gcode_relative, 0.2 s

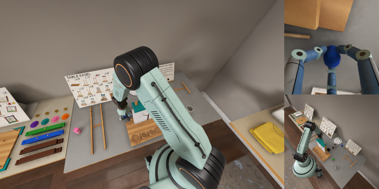R 403 221 829, 0 0 -100, 26 97 0, 26, tips 0 -20 146, 18 11 147, -19 11 146. Base. Head -17 53. Camera 40 188 1562, 58 -18 -79, -30 -96 0

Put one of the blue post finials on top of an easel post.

G91 G1 X0.0 Y0.0 Z16.2 A0.0 B0.0 C-0.7 S11.4
